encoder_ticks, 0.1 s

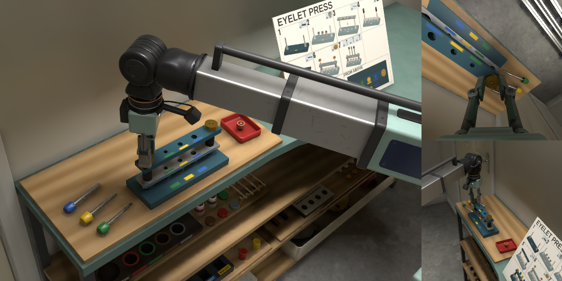R joints -30 94 129 129 0 -94 168, 673 352 132, 0 0 -100, -67 74 0, 27. Torso joints 641. Camera 59 795 842, 53 -54 -66, -67 -74 7
1712,3116,129,129,2046,978,3954,27,641

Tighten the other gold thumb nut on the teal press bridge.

1711,3115,129,129,2046,978,3949,38,641
